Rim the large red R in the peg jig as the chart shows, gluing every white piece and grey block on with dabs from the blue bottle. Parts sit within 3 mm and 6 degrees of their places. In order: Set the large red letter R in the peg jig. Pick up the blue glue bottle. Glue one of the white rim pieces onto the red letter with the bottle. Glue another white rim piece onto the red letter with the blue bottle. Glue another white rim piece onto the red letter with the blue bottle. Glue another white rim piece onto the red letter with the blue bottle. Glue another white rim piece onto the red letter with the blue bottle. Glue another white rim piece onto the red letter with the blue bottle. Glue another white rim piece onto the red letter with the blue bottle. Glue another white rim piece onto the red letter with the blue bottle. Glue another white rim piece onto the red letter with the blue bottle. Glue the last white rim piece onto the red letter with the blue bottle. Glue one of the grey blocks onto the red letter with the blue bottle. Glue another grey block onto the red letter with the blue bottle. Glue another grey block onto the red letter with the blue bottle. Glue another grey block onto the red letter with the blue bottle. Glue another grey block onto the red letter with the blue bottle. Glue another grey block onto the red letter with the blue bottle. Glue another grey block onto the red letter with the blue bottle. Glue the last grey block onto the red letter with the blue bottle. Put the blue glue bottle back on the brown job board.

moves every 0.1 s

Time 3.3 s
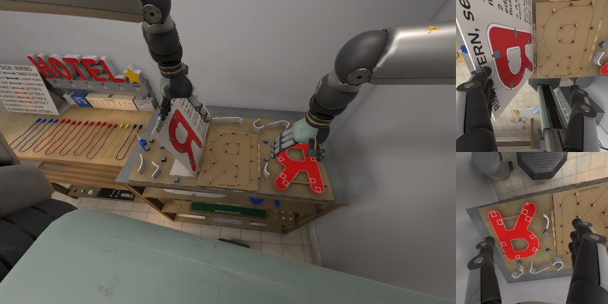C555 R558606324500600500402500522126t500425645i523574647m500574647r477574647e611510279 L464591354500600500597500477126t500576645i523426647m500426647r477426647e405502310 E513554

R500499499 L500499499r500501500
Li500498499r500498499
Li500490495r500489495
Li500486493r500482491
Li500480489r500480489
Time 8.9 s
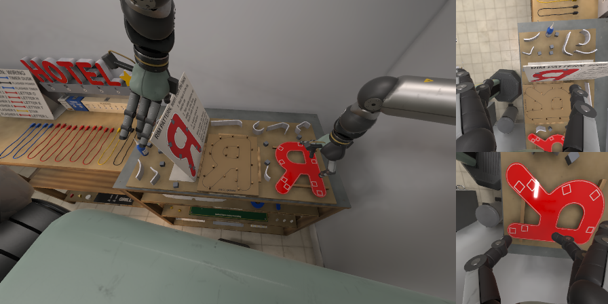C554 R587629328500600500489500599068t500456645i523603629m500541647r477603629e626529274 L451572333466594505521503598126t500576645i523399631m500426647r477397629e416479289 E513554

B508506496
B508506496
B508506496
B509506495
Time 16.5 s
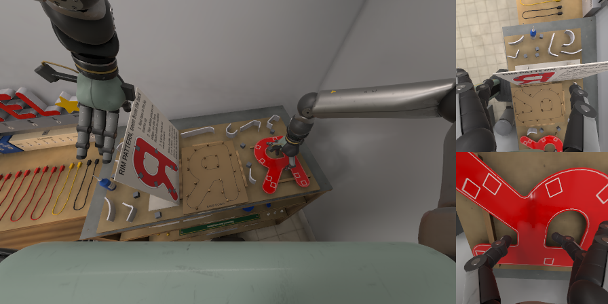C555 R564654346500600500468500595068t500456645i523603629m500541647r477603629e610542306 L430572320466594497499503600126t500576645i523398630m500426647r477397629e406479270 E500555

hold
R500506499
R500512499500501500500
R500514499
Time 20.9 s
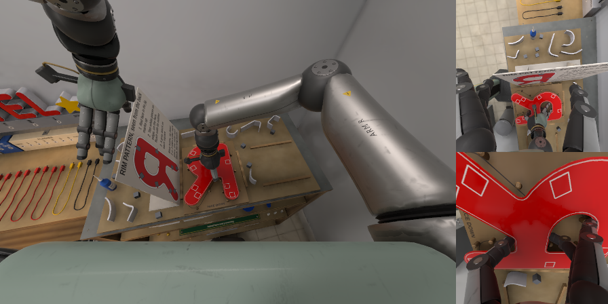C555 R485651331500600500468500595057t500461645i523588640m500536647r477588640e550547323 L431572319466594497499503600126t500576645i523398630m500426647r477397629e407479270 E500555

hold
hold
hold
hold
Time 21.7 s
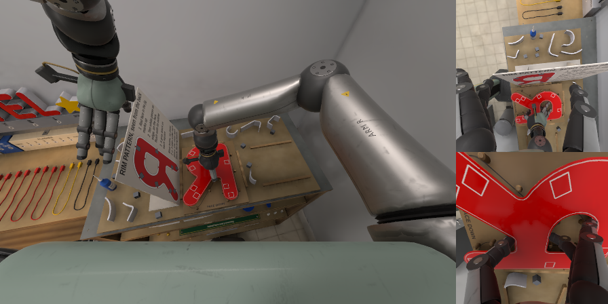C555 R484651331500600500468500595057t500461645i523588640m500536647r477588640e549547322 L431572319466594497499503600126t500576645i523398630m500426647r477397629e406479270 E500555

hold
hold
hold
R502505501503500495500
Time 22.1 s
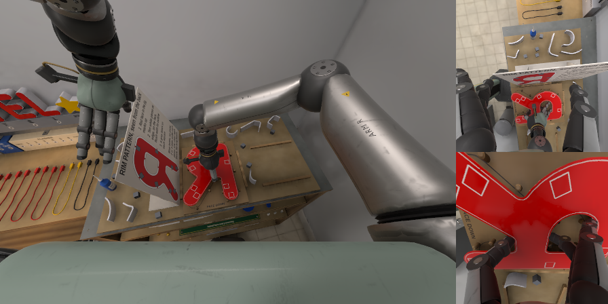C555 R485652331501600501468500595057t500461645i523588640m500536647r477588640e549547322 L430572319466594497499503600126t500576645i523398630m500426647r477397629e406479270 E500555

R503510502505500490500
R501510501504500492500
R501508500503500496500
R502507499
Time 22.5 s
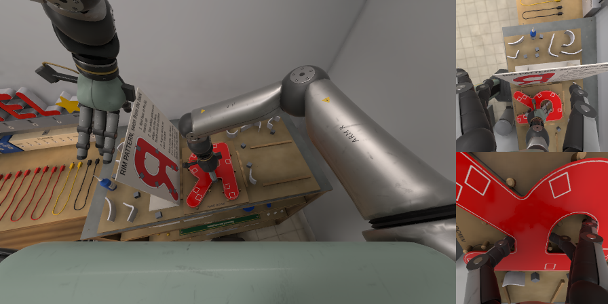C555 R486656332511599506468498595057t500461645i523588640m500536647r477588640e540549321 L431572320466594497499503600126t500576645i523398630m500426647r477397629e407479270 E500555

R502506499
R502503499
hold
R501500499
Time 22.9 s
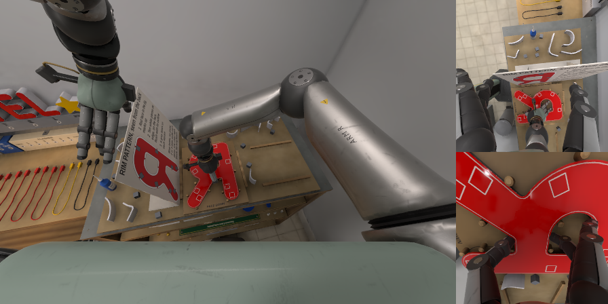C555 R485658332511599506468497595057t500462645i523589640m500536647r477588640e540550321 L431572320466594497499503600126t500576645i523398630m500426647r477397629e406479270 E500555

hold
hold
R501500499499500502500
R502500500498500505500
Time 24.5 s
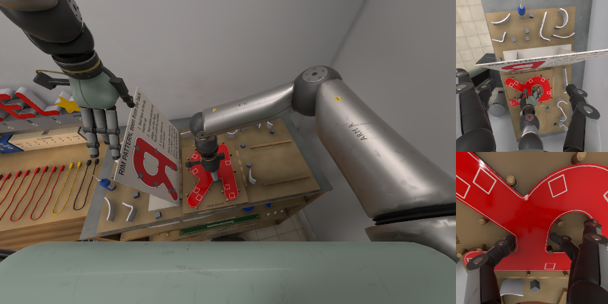C555 R485657332502600504468497595058t500461645i523589640m500537647r477589640e546550322 L432572325492599514500486599116t500568645i523399631m500434647r477397629e390486264 E500555

R500500499t500498500i500498502m500501500r500499500 L498503516518502472500t500490500m500510500e435552467
Ri500499501m500502500r500498501 L492503512515501477500t500492500m500511500e446555467
Rt500497500i500506496m500503500r500506496 L490502510514501480500t500493500m500511500e452567473
Ri500510493r500510493 L485502508513501482500t500494499m500511499e457583479
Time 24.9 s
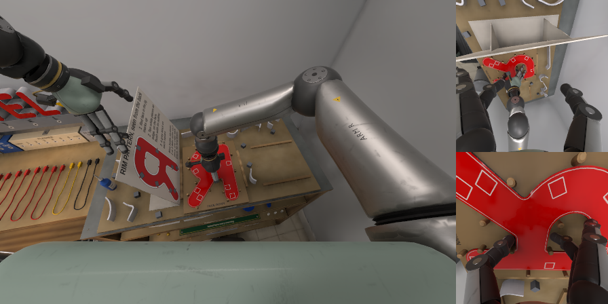C555 R486658333502600504468497595062t500460645i523591639m500539647r477591638e547550323 L429574332526590536493465593094t500559646i523399631m500447647r477397629e365512250 E500555

R502499500i500509493r500510493 L468502502509501486500t500494499m500511499e467590482
R501498499i500507495 L453502497506500490500t500493499m500511500e479585482
R500497499 L459502494503499494500t500492500m500511501
R500495499i500505496r500504497 L478501494t500491500m500512501
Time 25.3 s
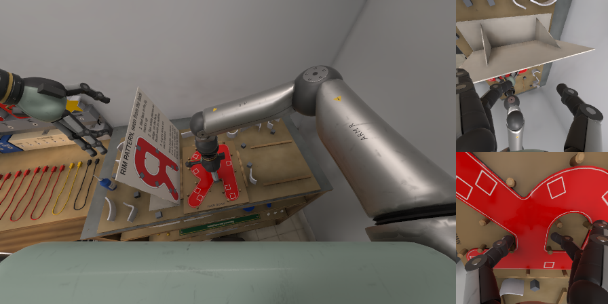C555 R486657333502600504468497595064t500458645i523598633m500540647r477598634e548550322 L413575331538582543488459590074t500551645i523399631m500460647r477397629e356546243 E500555

R502494499i500504496r500504496 L492499496t500491500m500511500
R503495499i500503497r500504496 L499498498t500491500m500505500
R502495499i500502498 L500499498t500491500m500504500
R500495499i500503498 Lt500491500
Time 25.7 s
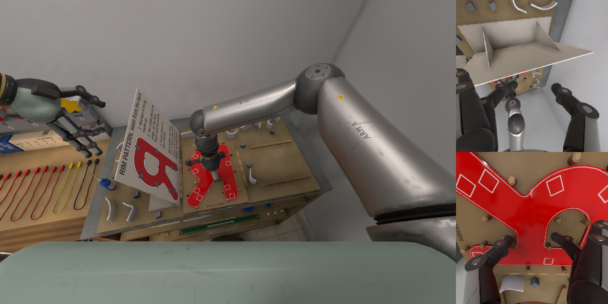C555 R486655333502600504468497595064t500458645i523599633m500540647r477602630e547549322 L411575331537583543488459590056t500542645i523399631m500468647r477397629e355548242 E500555

R500495499i500503498 Lt500490500
R500495498i500503497 Lt500497499i500499499m500507498r500501501
R501495499 Lt500499500i500498498m500500499
R502495499i500502498 Lt500498500m500499500
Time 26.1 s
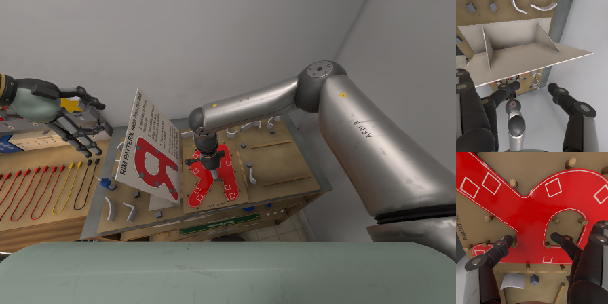C555 R486653333502600504468497595064t500458645i523600632m500540647r477602629e548548323 L411575331537583543488459590047t500537645i523400631m500472646r477398629e356549242 E500555

R502496499i500504496 Lt500496500i500498498m500503500
Ri500504496 Lt500489498i500501501m500515497r500503502
L501499499t500498500i500498498m500498500r500500499
Ri500503498 Lt500499500i500497497m500495501
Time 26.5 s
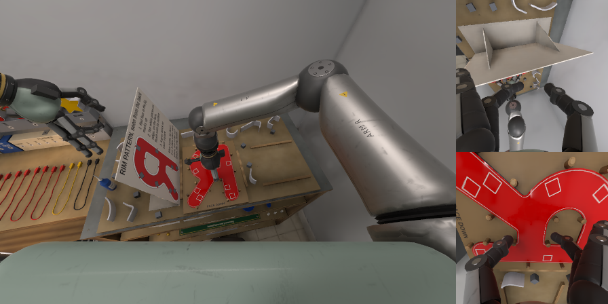C555 R486653333502600504468497595064t500458645i523600632m500540647r477602629e548547323 L411575331537583543488459590037t500531644i523400632m500476645r477400631e355548242 E500555

Lt500502501m500490502r500497498
Ri500503497 Li500496497r500499499
Ri500501499 Lm500498500r500499500
L503498499i500498498
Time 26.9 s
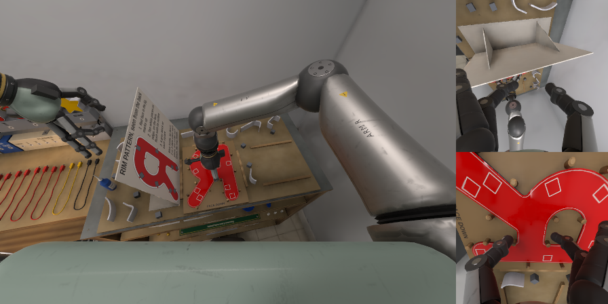C555 R486653333502600504468497595064t500458645i523602629m500540647r477602629e548547323 L411575331537583543488459590045t500532645i523398629m500469647r477397629e355548242 E500555

hold
hold
hold
R501496499 L500500499502499501500
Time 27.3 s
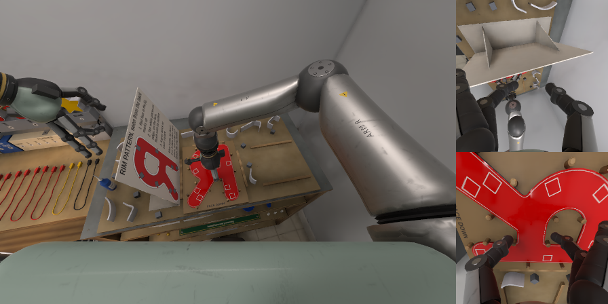C555 R486653333502600504468497595064t500458645i523602629m500540647r477602629e548547322 L411575331537583543488459590045t500532645i523398629m500469647r477397629e355548242 E500555

R501494499 L498500499503498502500
R501492499 L496499499503497502500e499505496
R501492499 L496499499503497502500
R501492499 L496501499504498502500
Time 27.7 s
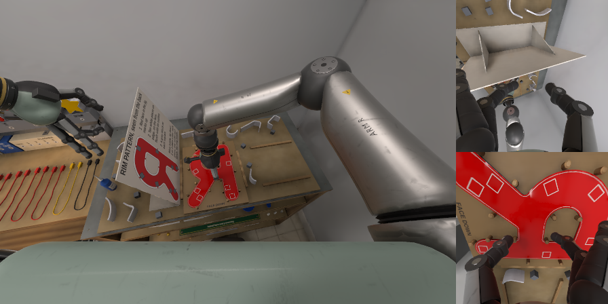C555 R486650333502600504468497595064t500458645i523602629m500540647r477602629e549546323 L409575331533581548485454588045t500532645i523398629m500469647r477397629e355551241 E500555

R501493499 L497499500504498502500e499504493
R501493499 L497500499503498503500
R501493499 L497500499503498503500e499501493
R501489499 L490505499505495503500
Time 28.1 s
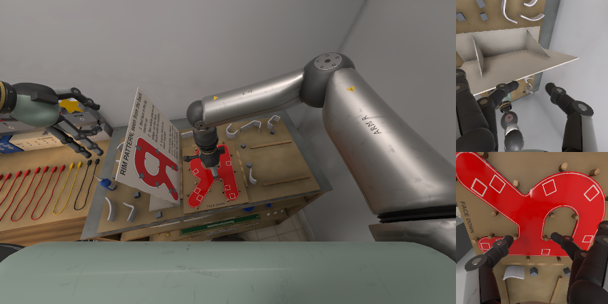C555 R486647333502600504468497595064t500458645i523602629m500540647r477602629e549544322 L407576332528580554484449584045t500532645i523398629m500469647r477397629e355552238 E500555

R501481499 L472522496507488505500e501523473
R501478499 L459536492505485506500e503525461
R501487497 L460548484494487502500e503507469
L465554480483490498500e501489485
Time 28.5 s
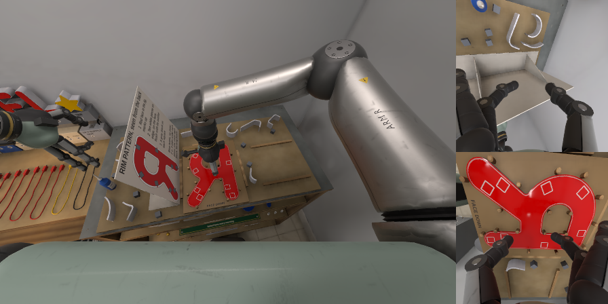C555 R486639333502600504468497595064t500458645i523602629m500540647r477602629e551539323 L390592328514582556471450581045t500532645i523398629m500469647r477397629e356559226 E500555

R502500500 L470558479476492496500e498480502
L473558480474493495500e497478513
L474557480474493495500e497484523
L476552480476493497500
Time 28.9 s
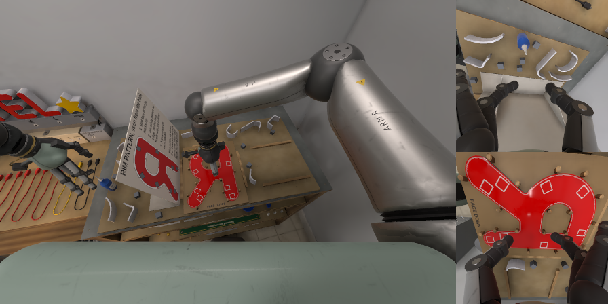C555 R486641333502600504468497595064t500458645i523602629m500540647r477602629e550540322 L378620319517596523459486590045t500532645i523398629m500469647r477397629e355553229 E500555

L482539484482494498500
L489524489488496499500
L496510494
L500501497
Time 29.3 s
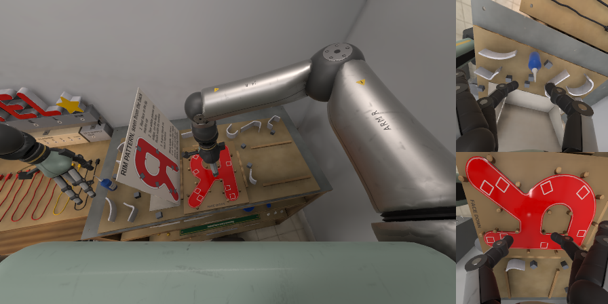C555 R486641332502600504468497595064t500458645i523602629m500540647r477602629e551540322 L373629315518598509455500589045t500532645i523398629m500469647r477397629e355552236 E500555

hold
hold
hold
hold
L500499500
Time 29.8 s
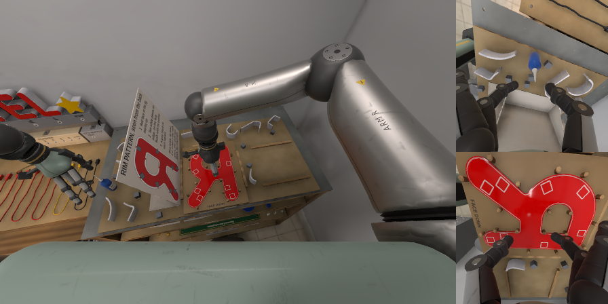C555 R486641333502600504468497595064t500458645i523602629m500540647r477602629e551540322 L373629315518598509455500589045t500532645i523398629m500469647r477397629e355552236 E500555

hold
hold
L501512501
L501527503
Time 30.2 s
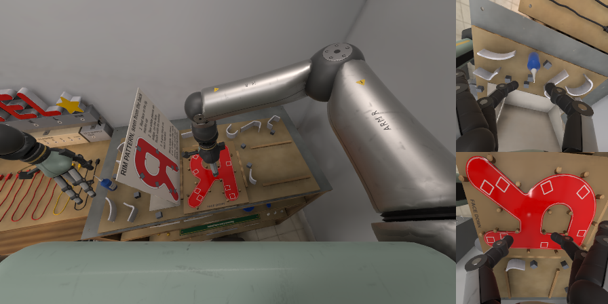C555 R486641333502600504468497595064t500458645i523602629m500540647r477602629e550540322 L373631316517598509455500589045t500532645i523398629m500469647r477397629e355552237 E500555

L500537503
L500540501500500500500
L501534499
L501524498
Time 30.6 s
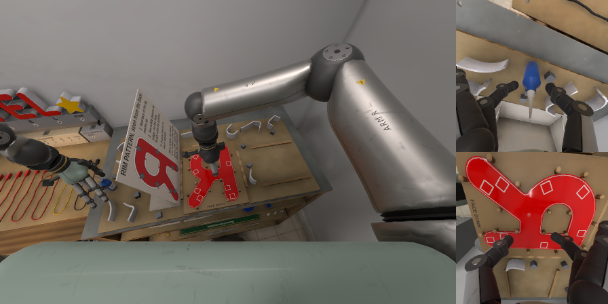C555 R486641332502600504468497595064t500458645i523602629m500540647r477602629e551540322 L373648317518598508455500589045t500532645i523398629m500469647r477397629e356553241 E500555

L501511498
L501502498
R501499499
hold
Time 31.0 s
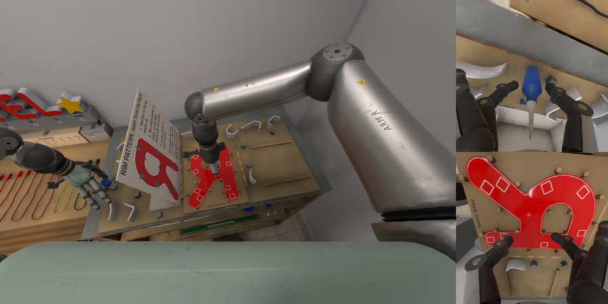C555 R486641333502600504468497595064t500458645i523602629m500540647r477602629e550540322 L373651317518598509455500589045t500532645i523398629m500469647r477397629e355553241 E500555

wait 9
L501498499
hold
hold
hold
hold
hold
L501499500
hold
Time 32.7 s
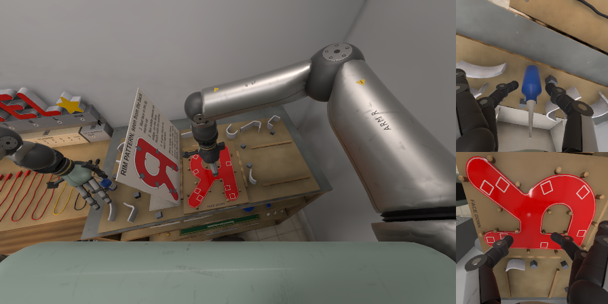C555 R486641333502600504468497595064t500458645i523602629m500540647r477602629e550540322 L373651317518598509455500589045t500532645i523398629m500469647r477397629e355553241 E500555

hold
Le500503502
Le500503502
L501498499e500501503
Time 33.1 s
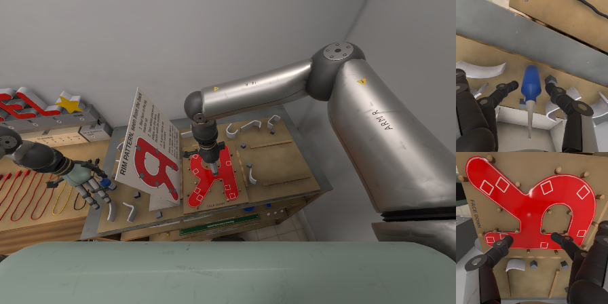C555 R486640333502600504468497595064t500458645i523602629m500540647r477602629e551540322 L373650317518598509455500589045t500532645i523398629m500469647r477397629e355553241 E500555

Le500500503
L501499499500501501500e500501503
Le500501503
L501499499500500500500e500500503
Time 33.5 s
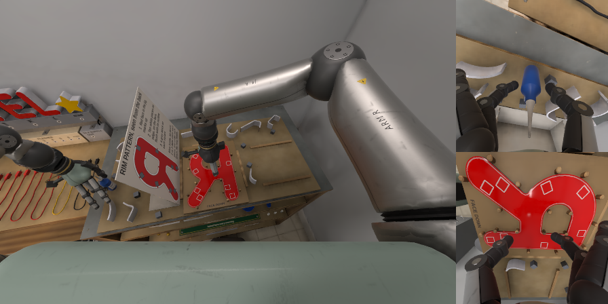C555 R486640333502600504468497595064t500458645i523602629m500540647r477602629e551540322 L373650317517598509456500590045t500532645i523398629m500469647r477397629e355553241 E500555

Le500500503
Le501479510
L502498499e501472511
Le502465515
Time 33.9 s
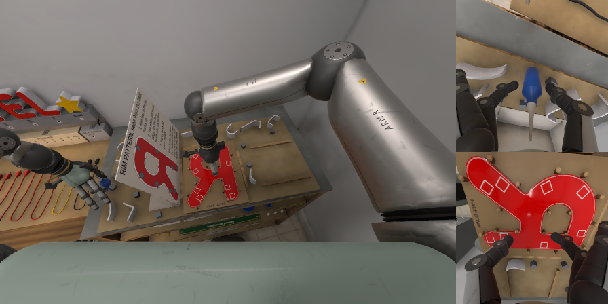C555 R486640333502600504468497595064t500458645i523602629m500540647r477602629e551540322 L372651316518598509454500589045t500532645i523398629m500469647r477397629e355552241 E500555

Le504458522
L506496505e506449529
Le509443539
Le512439547
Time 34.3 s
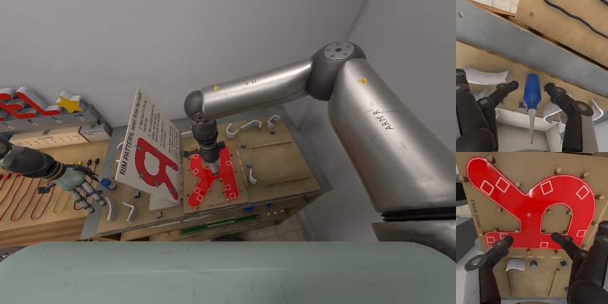C555 R486640333502600504468497595064t500458645i523602629m500540647r477602629e551540322 L368650313517598510449500586045t500532645i523398629m500469647r477397629e356546239 E500555

R499496496502497503500t500504500m500496500 Lt500496500m500503500e513444551
R495489492506492509500t500505500m500495500 L524501516t500495500m500505500
R491481486511485515500m500495500 Lt500495500
R487474480518479520500t500505500m500495500 Lt500495500m500505500
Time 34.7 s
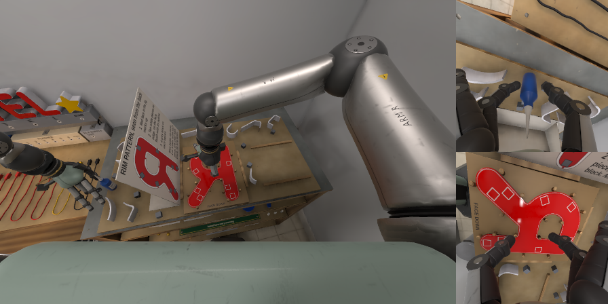C555 R482635329485598515454479587056t500462645i523602629m500536647r477602629e558538322 L369649316516598510452499588037t500528645i523398629m500473646r477397629e358534245 E500555

R483469476524475524500t500505500m500495500 Lt500495500m500505500
R482468474527474524500t500501500m500499500e536499497 Lt500495500m500505500
R482469474528477521500t500504500i500499501m500494499r500499501e529504497 Lt500495500m500505500
R483473477527482517500t500501500i500501500m500498500r500501500 Lt500498499m500503499
